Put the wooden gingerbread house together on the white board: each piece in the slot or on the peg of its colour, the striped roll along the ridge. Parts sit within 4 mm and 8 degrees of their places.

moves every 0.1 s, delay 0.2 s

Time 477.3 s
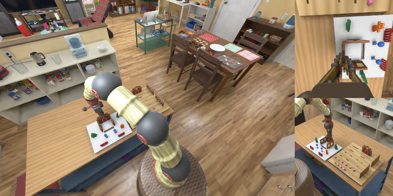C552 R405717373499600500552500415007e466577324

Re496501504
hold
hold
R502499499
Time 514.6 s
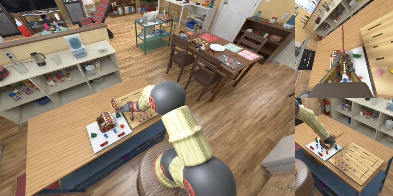C552 R440697372426561527566563539005e517568301

R463496459495500509500
R463500459495500509500
R464505460495499509500
R469512464495499509500
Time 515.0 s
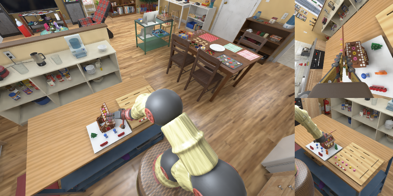C552 R426696358420554524559572535005e515570296

R476519470495499508500
R488525481497500506500
R498526492
R504521498499500502500
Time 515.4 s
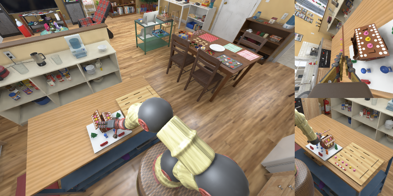C552 R413702344414547520550581530005e509577294

R506514501
R505506501500500500500
hold
R501498500
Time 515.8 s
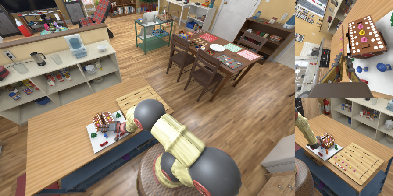C552 R414711343413545519549582529005e505585298

hold
R501499500e496500504
R502500501500499500500
R502501502
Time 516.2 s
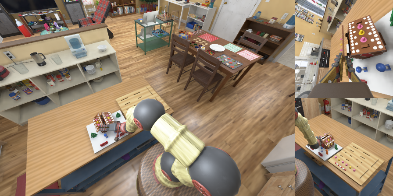C552 R414711344413545519549582529005e505585299

R503501502
R504500501
R504500500
R503501500
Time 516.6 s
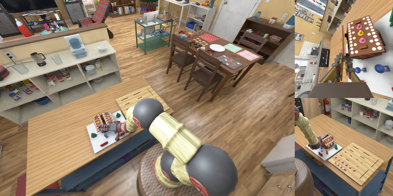C552 R414713344413545518549582530005e504586300

R503502501
R504502501
R503501501
hold
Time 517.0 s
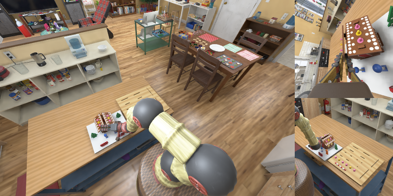C552 R415714345413545518549582530005e504587301

hold
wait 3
R503498501
hold
hold
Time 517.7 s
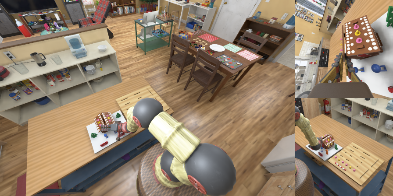C552 R415714345413545519549582530005e504587302

hold
R503500500
R504502501501500500510
Re492501511
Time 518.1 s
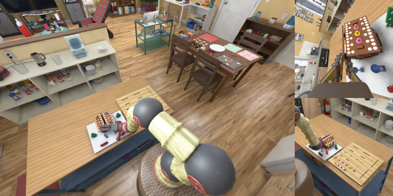C552 R416715345413545518549582530005e504587302

hold
hold
hold
hold
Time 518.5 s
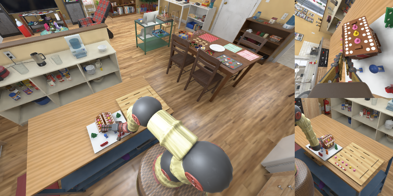C552 R416715345413545519549582531012e503587303

hold
hold
R507496496
R514494492
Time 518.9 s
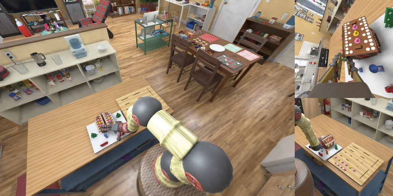C552 R416715345413545519549582531016e503587303

R523491488
R528490488500499498518
R530492495499497494500
R528494504499496489500
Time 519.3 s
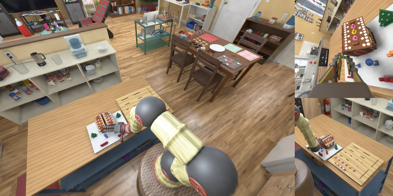C552 R425713341413546519550581531016e508583300

R527498513499495485500
R527499518500495482500
R527500522500495481500
R526500523499495481500
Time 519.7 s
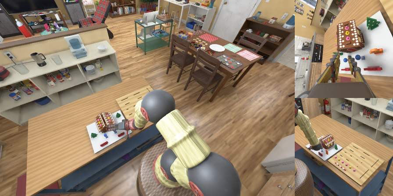C552 R436712345423563513563570533034e512573302

R525501525499495481500
R524502526500495481500
R523502526500495481500
R522502526500495481500
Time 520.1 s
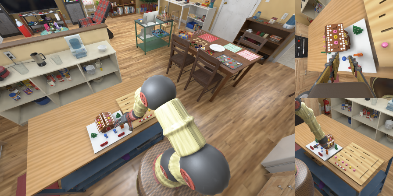C552 R445713353439579507575554537034e511566307

R521503526500495482500
R520505525500495482500
R519507522500495484500
R517508519500496485500
